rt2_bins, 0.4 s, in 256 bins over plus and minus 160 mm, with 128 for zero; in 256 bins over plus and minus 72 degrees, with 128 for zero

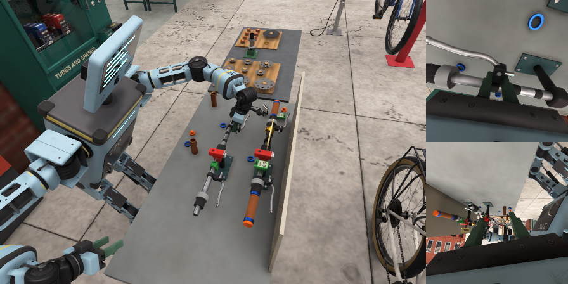R 356 -432 229, 17 78 -60, -97 1 -25, 52. L 574 267 135, -26 0 -96, 0 -100 0, 21. Base. Camera 798 -620 987, -25 65 -72, 95 30 -6

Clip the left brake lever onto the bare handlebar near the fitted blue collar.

0 128 128 128 128 128 128 135 129 129 142 128 128 128 179 128 128 128
